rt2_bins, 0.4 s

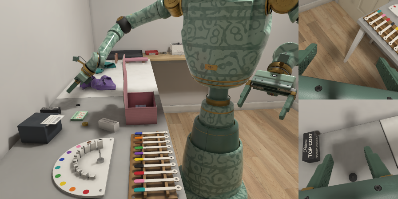R 465 -624 94, 44 -58 -68, -80 -60 1, 57. L 452 268 185, 75 -15 -64, -18 -98 2, 110. Base. Camera 1146 353 468, -76 -54 -37, -57 82 -2

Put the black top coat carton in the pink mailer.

0 128 128 128 128 128 128 123 128 128 128 128 128 128 0 170 153 127
